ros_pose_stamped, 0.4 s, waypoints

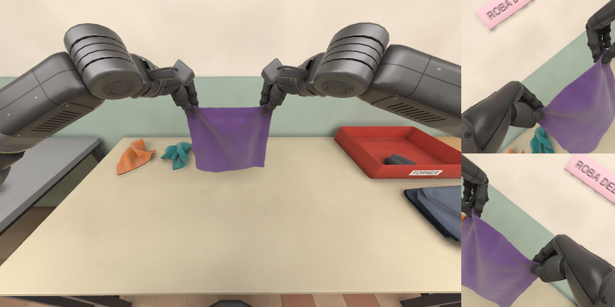R 539 -96 368, 39 17 -90, 88 22 42, 0, tips 16 37 125, 21 51 126, 2 47 125, -13 47 122, -27 49 109. L 537 104 366, 39 -16 -90, -88 21 -42, 0, tips 15 -41 124, 21 -51 126, 4 -49 125, -13 -47 121, -28 -49 109. Base. Head 0 34. Camera 126 0 540, 77 0 -64, 0 -100 0
right_pose: {position: {x: 0.5388, y: -0.0963, z: 0.3675}, orientation: {x: 0.596, y: 0.772, z: 0.192, w: 0.108}}
right_gripper: {position: 0.0000}
right_thumb: {thumb_x: 0.0157, thumb_y: 0.0366, thumb_z: 0.1254}
right_index: {index_x: 0.0208, index_y: 0.0513, index_z: 0.1259}
right_middle: {middle_x: 0.0023, middle_y: 0.0468, middle_z: 0.1252}
right_ring: {ring_x: -0.0126, ring_y: 0.0469, ring_z: 0.1217}
right_little: {little_x: -0.0273, little_y: 0.0485, little_z: 0.1092}
left_pose: {position: {x: 0.5366, y: 0.1044, z: 0.3662}, orientation: {x: -0.597, y: 0.772, z: -0.190, w: 0.108}}
left_gripper: {position: 0.0000}
left_thumb: {thumb_x: 0.0152, thumb_y: -0.0407, thumb_z: 0.1242}
left_index: {index_x: 0.0211, index_y: -0.0514, index_z: 0.1260}
left_middle: {middle_x: 0.0036, middle_y: -0.0491, middle_z: 0.1247}
left_ring: {ring_x: -0.0125, ring_y: -0.0468, ring_z: 0.1212}
left_little: {little_x: -0.0280, little_y: -0.0487, little_z: 0.1093}
base: {forward: 0.0000, left: 0.0000, turn_left: 0.000}
head: {pan: -0.001, tilt: 0.601}

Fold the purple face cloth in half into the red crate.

right_pose: {position: {x: 0.5388, y: -0.0942, z: 0.3678}, orientation: {x: 0.596, y: 0.772, z: 0.192, w: 0.108}}
right_thumb: {thumb_x: 0.0194, thumb_y: 0.0734, thumb_z: 0.1072}
right_index: {index_x: 0.0188, index_y: 0.0294, index_z: 0.1158}
right_middle: {middle_x: 0.0050, middle_y: 0.0379, middle_z: 0.1199}
right_ring: {ring_x: -0.0126, ring_y: 0.0477, ring_z: 0.1217}
right_little: {little_x: -0.0271, little_y: 0.0492, little_z: 0.1092}
left_pose: {position: {x: 0.5366, y: 0.1065, z: 0.3660}, orientation: {x: -0.597, y: 0.771, z: -0.190, w: 0.108}}
left_gripper: {position: 0.0003}
left_thumb: {thumb_x: 0.0199, thumb_y: -0.0742, thumb_z: 0.1064}
left_index: {index_x: 0.0190, index_y: -0.0299, index_z: 0.1157}
left_middle: {middle_x: 0.0048, middle_y: -0.0402, middle_z: 0.1198}
left_ring: {ring_x: -0.0125, ring_y: -0.0476, ring_z: 0.1211}
left_little: {little_x: -0.0280, little_y: -0.0486, little_z: 0.1093}
base: {forward: 0.0000, left: -0.0099, turn_left: 0.000}
head: {pan: -0.002, tilt: 0.601}
